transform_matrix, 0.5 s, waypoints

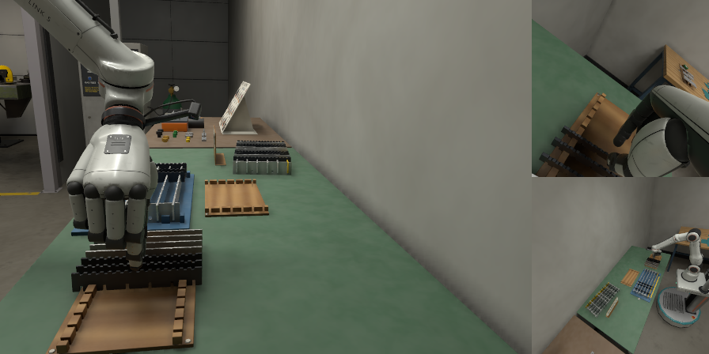R 488 -276 68, 0 0 -100, -19 -98 0, 2, tips 21 50 176, 22 83 178, 9 62 105, -14 57 94, -30 55 85. Base. Camera 482 -863 344, 33 91 -26, 94 -34 2
matrix: 0.981 -0.193 0.003 0.488 -0.193 -0.981 -0.003 -0.276 0.003 0.002 -1.000 0.068; gripper: 0.002; thumb: 0.021 0.050 0.176; index: 0.022 0.083 0.178; middle: 0.009 0.062 0.105; ring: -0.014 0.057 0.094; little: -0.030 0.055 0.085
base: 0.000 0.000 0.000

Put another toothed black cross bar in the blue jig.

matrix: 0.981 -0.193 0.002 0.488 -0.193 -0.981 -0.004 -0.275 0.003 0.003 -1.000 0.067; ring: -0.014 0.058 0.094
